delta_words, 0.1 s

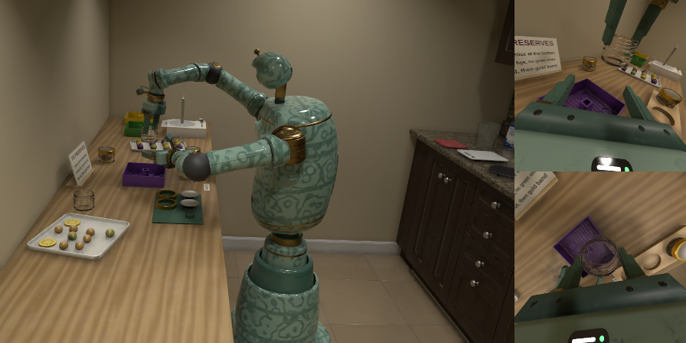R -386 529 1964, -14 99 5, 30 -1 95, 63. L -348 598 1882, -68 12 72, 73 -1 69, 88. Base. Camera 1596, 3 32 95, 100 -10 0

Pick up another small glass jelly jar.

R right 21 up 9 near 45 close 4 L right 0 B500500500
